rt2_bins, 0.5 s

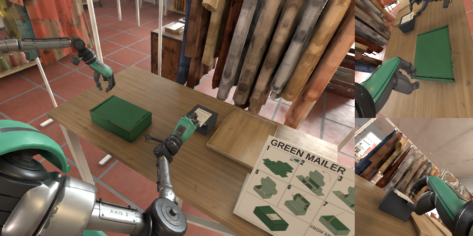R 652 -240 96, 87 -6 -49, 49 -2 87, 30, tips 15 24 124, 24 69 125, 6 69 125, -10 40 66, -22 39 60. L 570 196 140, -8 12 -99, -55 82 14, 14, tips 15 -32 124, 24 -61 125, 6 -61 125, -10 -40 66, -21 -39 59. Base. Camera 24 -500 714, 66 35 -66, 52 -85 7

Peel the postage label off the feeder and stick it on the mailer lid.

0 151 127 117 128 117 128 175 128 128 128 128 128 128 128 128 128 128 128 128 128 128 128 128 128 128 128 128 128 219 128 128 128 128 128 128 128 128 128 128 128 128 128 128 128 128 128 128
